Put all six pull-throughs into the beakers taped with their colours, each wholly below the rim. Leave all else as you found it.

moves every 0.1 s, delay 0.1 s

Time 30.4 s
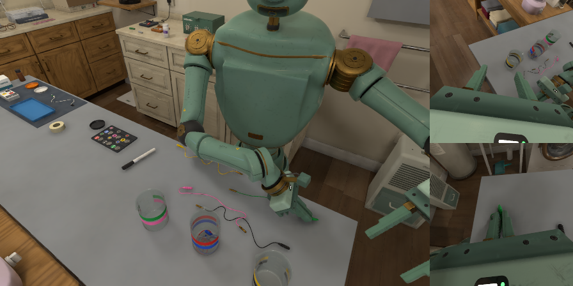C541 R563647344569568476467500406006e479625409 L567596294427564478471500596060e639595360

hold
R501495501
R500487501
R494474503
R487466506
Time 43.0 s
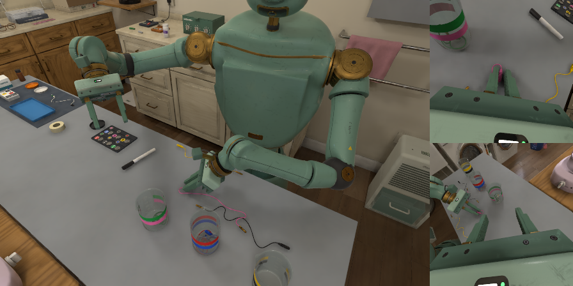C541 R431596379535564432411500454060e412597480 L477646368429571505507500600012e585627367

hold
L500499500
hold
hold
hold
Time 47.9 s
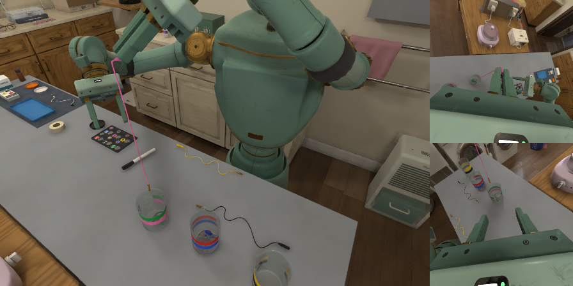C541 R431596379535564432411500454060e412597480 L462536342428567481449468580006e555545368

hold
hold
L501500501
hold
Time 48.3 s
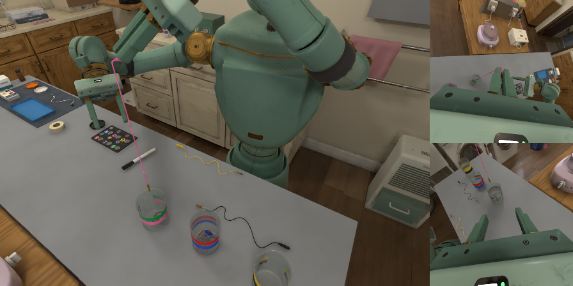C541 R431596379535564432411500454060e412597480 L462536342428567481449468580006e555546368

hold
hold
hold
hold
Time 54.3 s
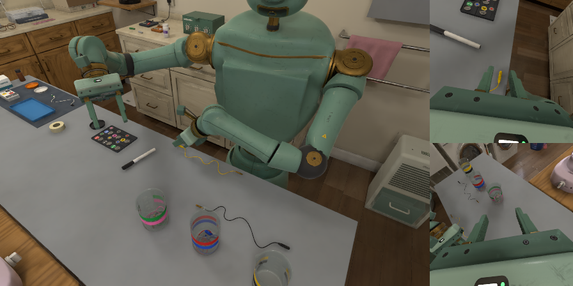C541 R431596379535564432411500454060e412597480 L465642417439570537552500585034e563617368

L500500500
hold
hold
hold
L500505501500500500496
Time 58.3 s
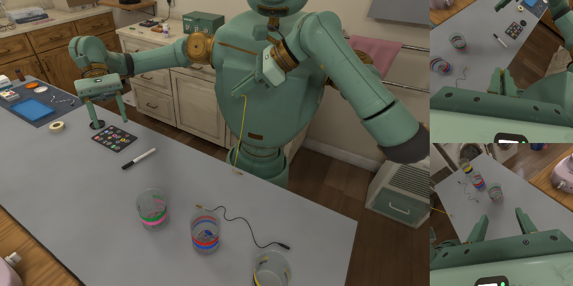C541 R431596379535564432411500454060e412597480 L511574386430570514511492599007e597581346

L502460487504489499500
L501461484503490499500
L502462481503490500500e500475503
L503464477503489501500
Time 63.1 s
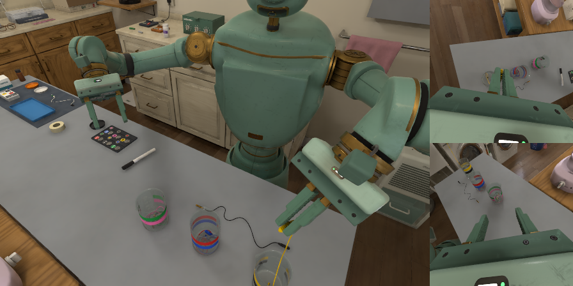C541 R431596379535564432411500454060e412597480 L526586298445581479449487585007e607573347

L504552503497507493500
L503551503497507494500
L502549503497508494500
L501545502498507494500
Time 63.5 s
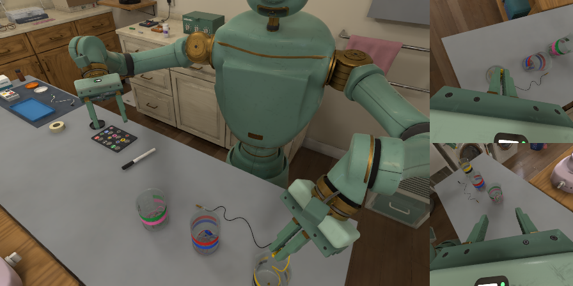C541 R431596379535564432411500454060e412597480 L527609299451585482458496591007e610583347

L500539502499505495500
L500533502499503496500
L501525501
L501516500500501498510
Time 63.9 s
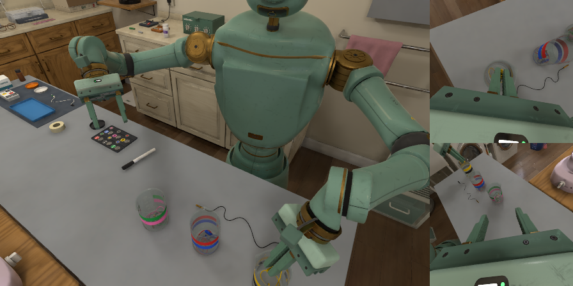C541 R431596379535564432411500454060e412597480 L527626300456588483464500593007e610590348

L500508500500500499506
hold
L501499501500500500500
hold
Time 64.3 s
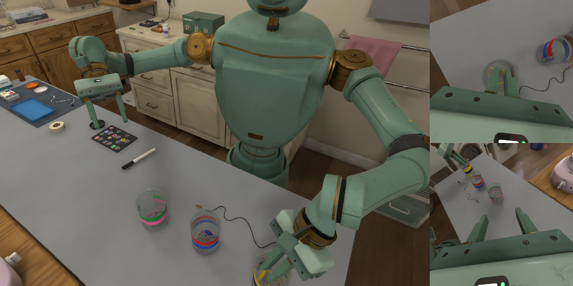C541 R431596379535564432411500454060e412597480 L527629299457589483464500593013e609592349

hold
hold
hold
hold
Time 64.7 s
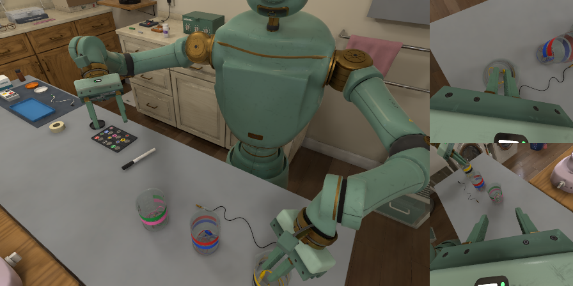C541 R431596379535564432411500454060e412597480 L527629299457589484465500594013e610592349

L501492501
L502484501
L503475501e500491498
L503471502
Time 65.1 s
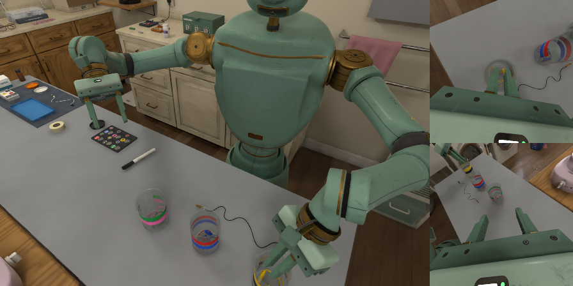C541 R431596379535564432411500454060e412597480 L528625300457589483465500594013e610590348

L504475505500503501500
L507481509500506503514
L509489514500510505500
L510495518500513506519
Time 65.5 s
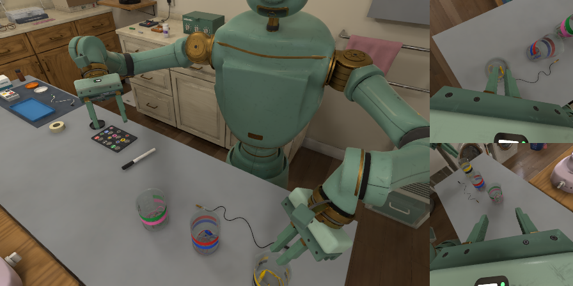C541 R431596379535564432411500454060e412597480 L530615302454588486471500596027e612587348

L511498520500514507500
L511499520500514508500
L511499520500514507500
L511500520500515507500
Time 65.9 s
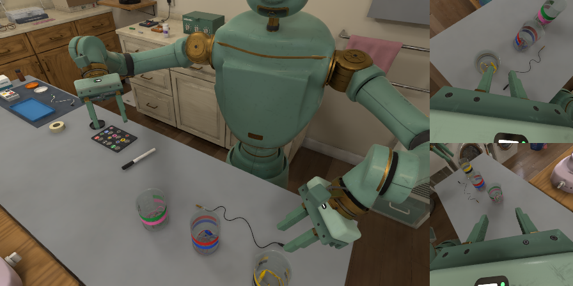C541 R431596379535564432411500454060e412597480 L534614311443582496491499600034e622590351

L511506520500515507500
L511514519501514507500
L509524517501512506500
L507532514500510505500
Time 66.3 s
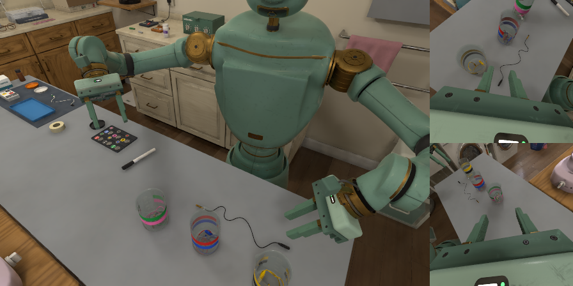C541 R431596379535564432411500454060e412597480 L539618319435576509513499599034e630595355

L506536510500507504500
L504536506500504503500
L502532503500502501500
L501526502
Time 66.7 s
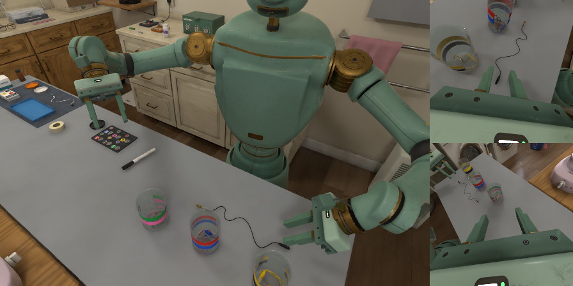C541 R431596379535564432411500454060e412597480 L541634323433572515522500597034e634602359

L500519501
L500512500
L500506500
hold
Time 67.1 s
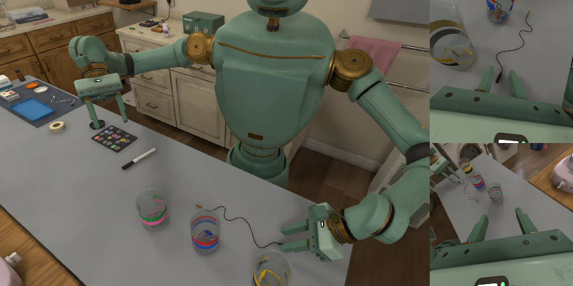C541 R431596379535564432411500454060e412597480 L541642323433572516523500597034e634606361

hold
hold
L501504501500500500497
L502509501500501500492
L501509500
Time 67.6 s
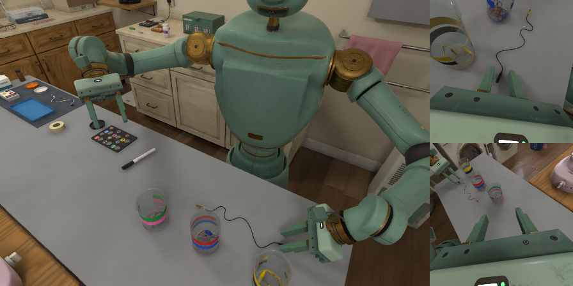C541 R431596379535564432411500454060e412597480 L541643323433573516523500597026e634606361

L500507500500500500496
L501505500
L501503500
hold
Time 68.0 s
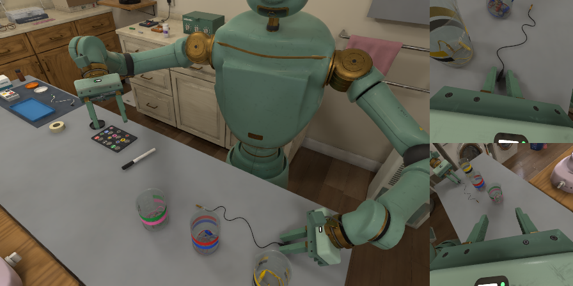C541 R431596379535564432411500454060e412597480 L541646323433573516523500597022e633608361

hold
L500499501500500500478
hold
hold
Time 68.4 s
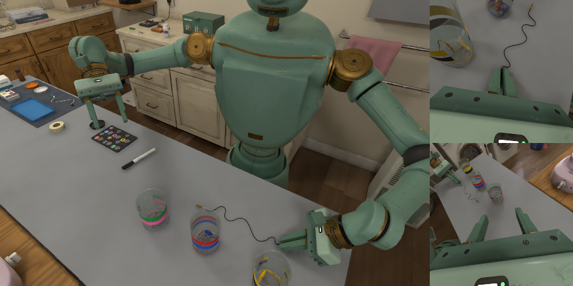C541 R431596379535564432411500454060e412597480 L541647323433573516523500597007e633608361

hold
hold
hold
L500493500
L499485501
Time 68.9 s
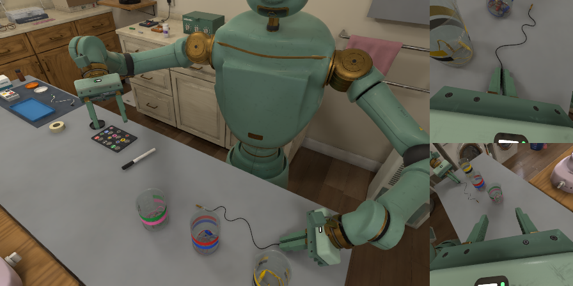C541 R431596379535564432411500454060e412597480 L541646323433573516523500597007e633608361

L495475504
L489467507
L480463512500499500500
L473463516
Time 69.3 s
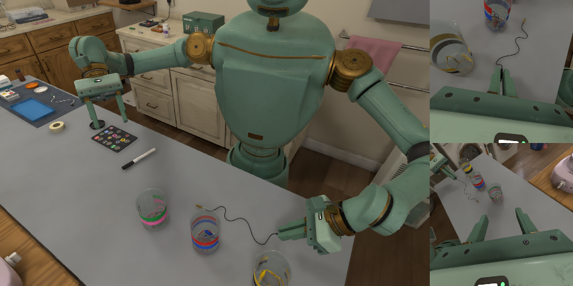C541 R431596379535564432411500454060e412597480 L538634325433573516523500597007e633604359

L470463518500498500500
L469463519500496500500
L470463519500496501500
L470463518500496501500
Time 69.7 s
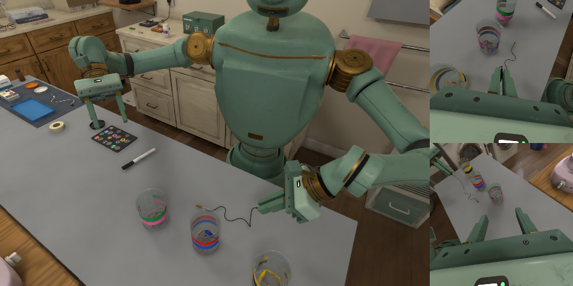C541 R431596379535564432411500454060e412597480 L524618333433573513518500598007e626600355

L470463518501495500500
L470463519501494500500
L470462519501494501500e468485491
L470462519501493501500e466484493
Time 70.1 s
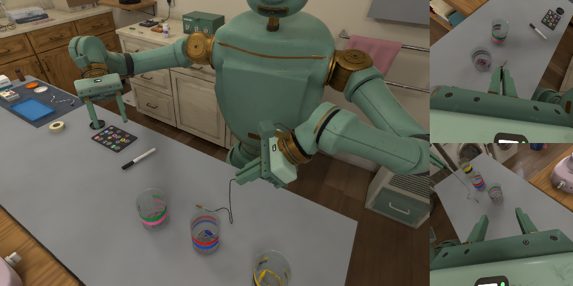C541 R431596379535564432411500454060e412597480 L511602341432572508510499599007e614593350

L470463518501493500500
L470463518502493500500
L474464516503492501500
L480463513503491501500
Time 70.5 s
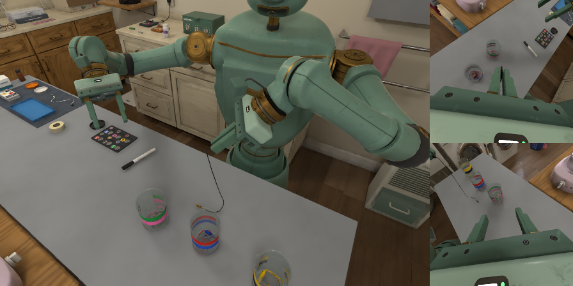C541 R431596379535564432411500454060e412597480 L497585348431572503499495600007e599584347

L487463509503492501500
L492463506503492501500
L500462498502492501500
L507460492502492500500
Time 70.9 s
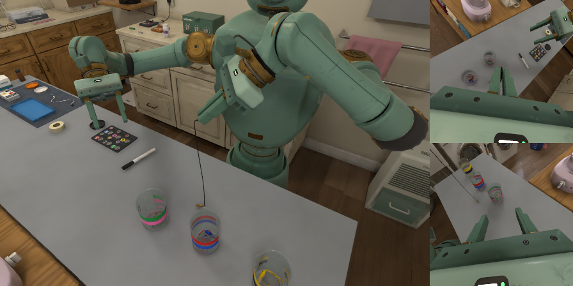C541 R431596379535564432411500454060e412597480 L492569352430571497487491599007e590572347

L511460488503492500500
L513462485503492501500
L515464482503492501500
L517466480502491501500
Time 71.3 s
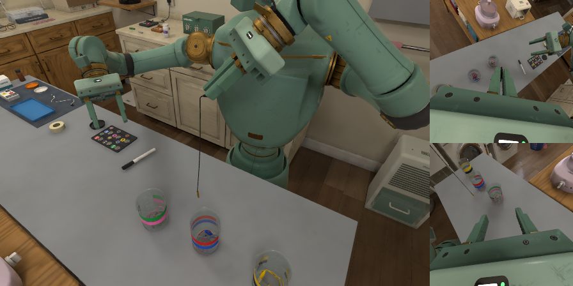C541 R431596379535564432411500454060e412597480 L497552345430571492475486596007e591560349

L519469477502491501500
L522471473503492501500
L526477468503492501500
L528483466502492501500e512493502
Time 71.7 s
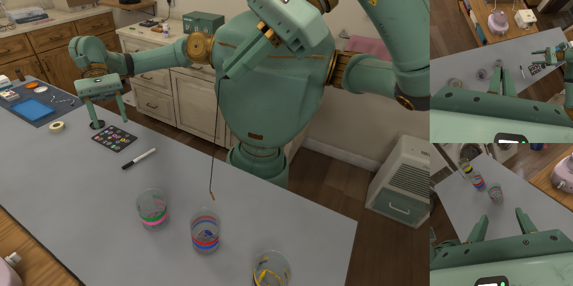C541 R431596379535564432411500454060e412597480 L506539334430571486463481591007e595551351

L528490465502491501500
L528497465503491501500
L526500468503492502500
L524499471502493502500
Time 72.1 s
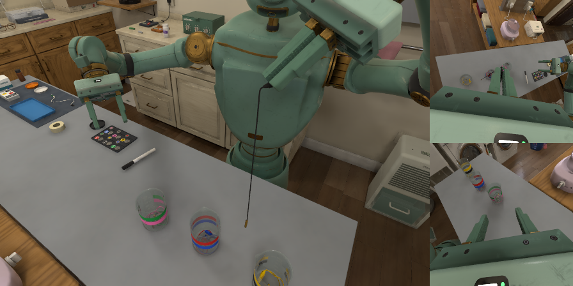C541 R431596379535564432411500454060e412597480 L519536319431570481452476585007e601549351

L520499475502493501500
L517499479503493501500
L515500482502494501500
L514500484502495501500
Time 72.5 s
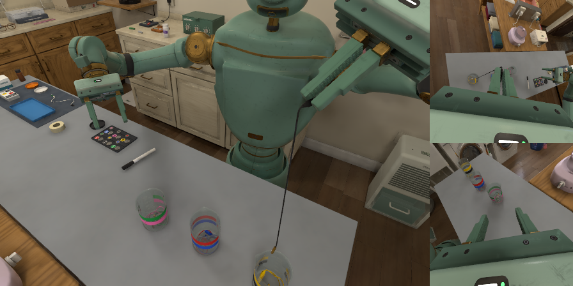C541 R431596379535564432411500454060e412597480 L527536308432569477444472578007e605549352

L512499486
L509499489501498500500
L505499494
hold
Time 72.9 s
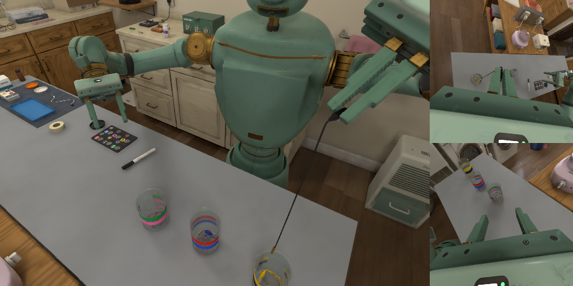C541 R431596379535564432411500454060e412597480 L532536302433569475441470575007e606548352

hold
hold
hold
hold
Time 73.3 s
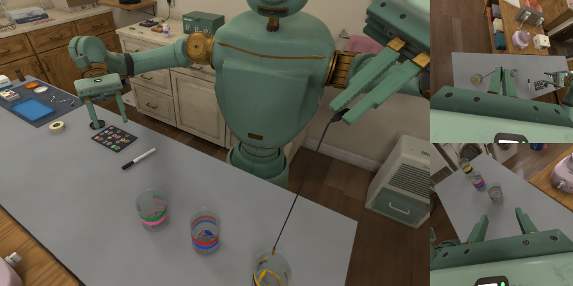C541 R431596379535564432411500454060e412597480 L532536302433570475441470575007e606548352

hold
hold
hold
hold
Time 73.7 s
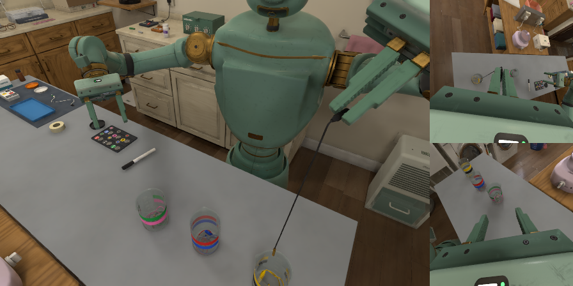C541 R431596379535564432411500454060e412597480 L532536302433570475441470575007e606548352

hold
hold
L500511501499501499500
L500523501498502497500
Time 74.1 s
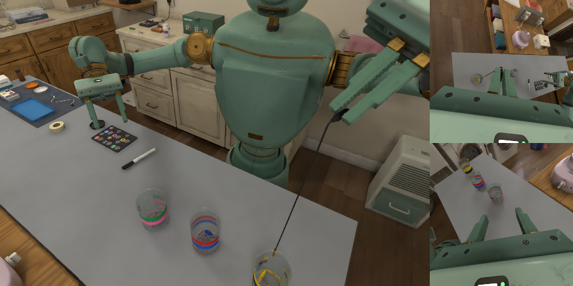C541 R431596379535564432411500454060e412597480 L532536302433570475441470575007e606548352

L501531500498503496500
L501535500499504495500
L500542500498505495500
L499549500497505494500
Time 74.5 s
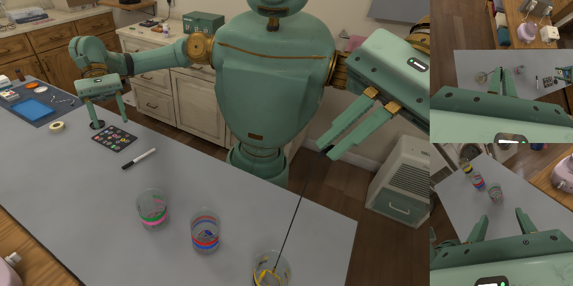C541 R431596379535564432411500454060e412597480 L532551302436573476443476579007e610556350

L498552499497505493500e507528496
L497552499498506493500e503528497
L496552499498506493500
L496552499498506494500
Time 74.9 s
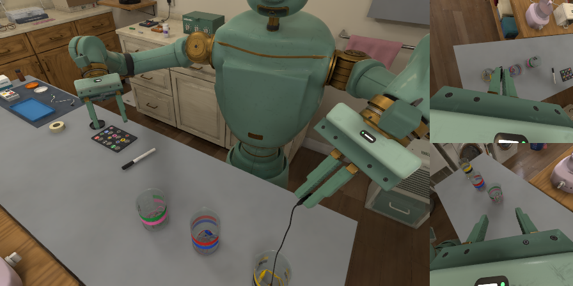C541 R431596379535564432411500454060e412597480 L531574301442578478448485584007e613568348

L496552498498506494500
L496552498498506493500
L496551499498506494500
L496551499497506494500
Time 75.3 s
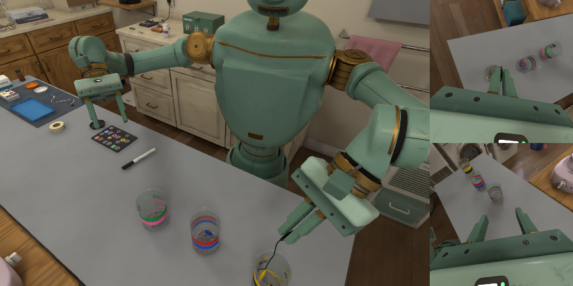C541 R431596379535564432411500454060e412597480 L529598300448584481455493589007e613578348

L497549499498506494500
L498546500499506494500
L500539500499504495500
L501532500499502497500
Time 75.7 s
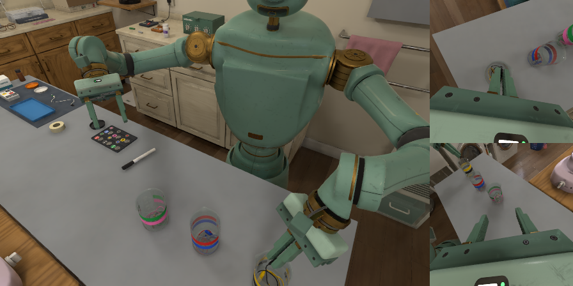C541 R431596379535564432411500454060e412597480 L527619300455588483463499593007e611586348

L501525501500501498500
L500517500500500498510
L500508500500500499506
hold
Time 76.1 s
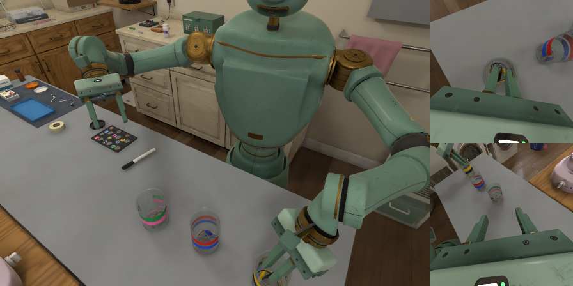C541 R431596379535564432411500454060e412597480 L527629300457589484464500593017e610591349

hold
L500499501
hold
hold
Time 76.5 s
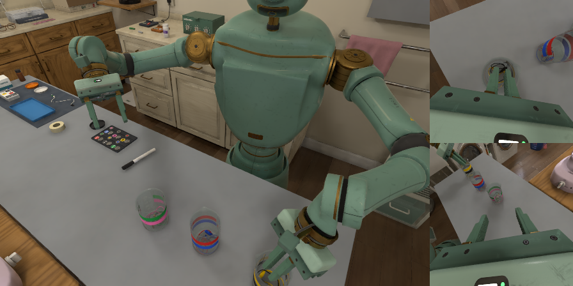C541 R431596379535564432411500454060e412597480 L527629300457589484465500594013e610591349

hold
hold
hold
hold
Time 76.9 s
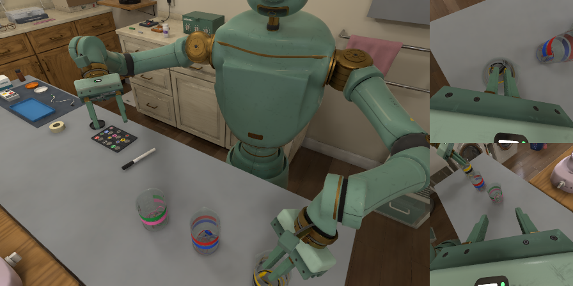C541 R431596379535564432411500454060e412597480 L527629300457589484465500593013e610591349

hold
hold
L501491501
L502482501
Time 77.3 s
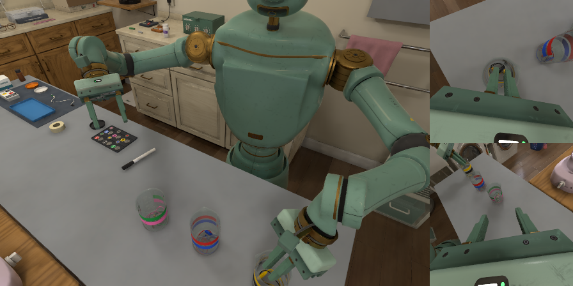C541 R431596379535564432411500454060e412597480 L527629300457589484465500593013e610591349

L504472501
L505465502500500500506
L507461504500500502500
L511462505499500504512e513489501
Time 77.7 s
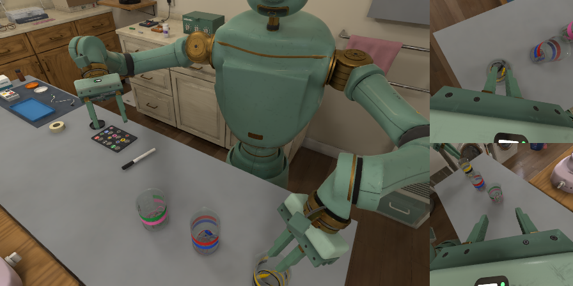C541 R431596379535564432411500454060e412597480 L529616300457589483464500593019e611585348

L520465507498500506500e524495504
L528469510497500508513
L535475513497500509500
L538481515497500510513
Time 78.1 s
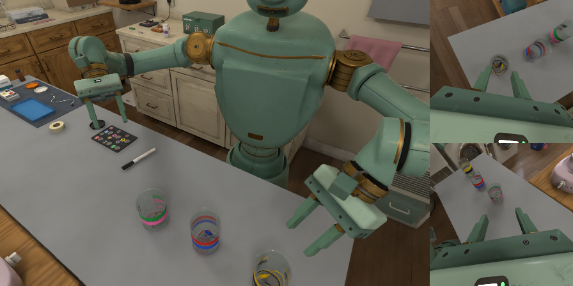C541 R431596379535564432411500454060e412597480 L539601304448583480464500593044e622582350

L537486514497500510500
L533490512497500509506
L525493510498501508500
L517496507499501506500
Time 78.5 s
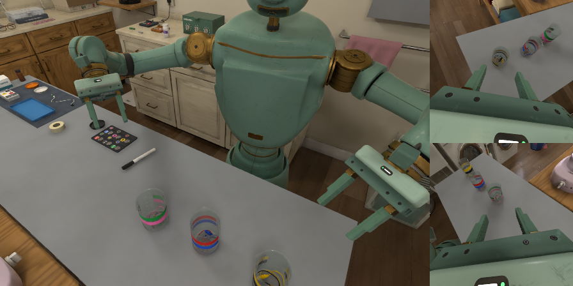C541 R431596379535564432411500454060e412597480 L554595310437574475464500593063e641585359

L509498504
hold
L500500501500500500500
hold
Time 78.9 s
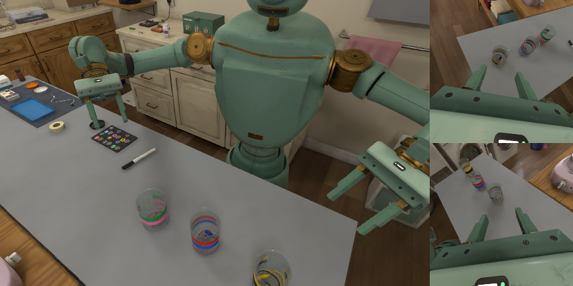C541 R431596379535564432411500454060e412597480 L557595311434571475464500593063e647586363

hold
hold
hold
hold
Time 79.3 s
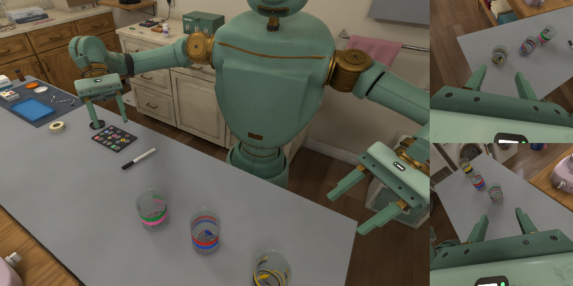C541 R431596379535564432411500454060e412597480 L557595311434571475464500593063e647586363

hold
hold
hold
hold
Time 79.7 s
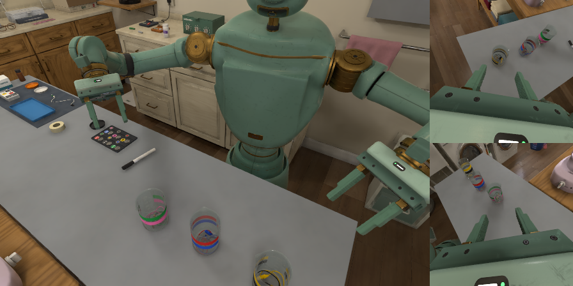C541 R431596379535564432411500454060e412597480 L557595311434571475464500593063e647586363

hold
